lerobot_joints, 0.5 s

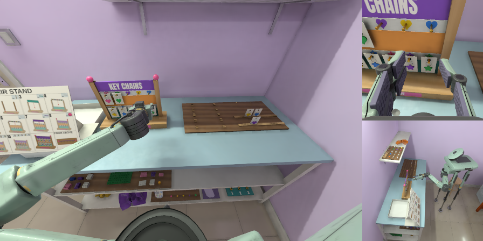R joints -72 96 81 139 145 59 104, 766 -37 206, 92 -18 -34, -19 -98 0, 54. Torso joints 615. Base. Head -21 42. Camera 234 -30 552, 70 -27 -66, -35 -94 0
{"j1.pos": -71.5, "j2.pos": 96.0, "j3.pos": 81.3, "j4.pos": 138.9, "j5.pos": 145.4, "j6.pos": 59.4, "j7.pos": 103.9, "grip.pos": 45, "t1.pos": 614.9, "forward.pos": 0.0, "left.pos": 0.0, "turn_left.pos": 0.0, "pan.pos": -20.8, "tilt.pos": 41.5}

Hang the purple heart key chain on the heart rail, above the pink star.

{"j1.pos": -46.7, "j2.pos": 98.5, "j3.pos": 84.0, "j4.pos": 142.3, "j5.pos": 150.4, "j6.pos": 82.0, "j7.pos": 89.6, "grip.pos": 45, "t1.pos": 614.9, "forward.pos": -0.1, "left.pos": -0.1, "turn_left.pos": 0.0, "pan.pos": -20.6, "tilt.pos": 41.5}
